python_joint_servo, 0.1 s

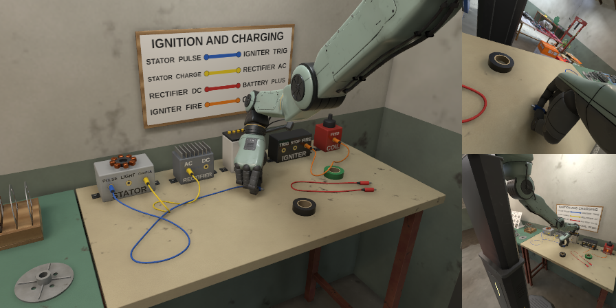R joints 11 42 31 21 -107 -142, 575 -38 -3, -6 -1 -100, -68 74 4, 0, tips 23 43 127, 25 66 130, 8 53 78, -13 49 70. Torso joints 735. Base. Camera -225 502 562, 79 -45 -42, -49 -87 1
arm.servo_j([0.186, 0.738, 0.543, 0.369, -1.861, -2.482])
arm.gripper.move(0.000)
arm.move_thumb(0.023, 0.043, 0.127)
arm.move_index(0.025, 0.066, 0.130)
arm.move_middle(0.008, 0.053, 0.078)
arm.move_ring(-0.013, 0.049, 0.070)
torso.move(0.735)
base.move(0.000, 0.000, 0.000)

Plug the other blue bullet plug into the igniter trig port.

arm.servo_j([0.186, 0.735, 0.551, 0.369, -1.866, -2.480])
arm.move_thumb(0.026, 0.065, 0.114)
arm.move_index(0.030, 0.043, 0.114)
arm.move_middle(0.008, 0.054, 0.076)
arm.move_ring(-0.013, 0.050, 0.069)
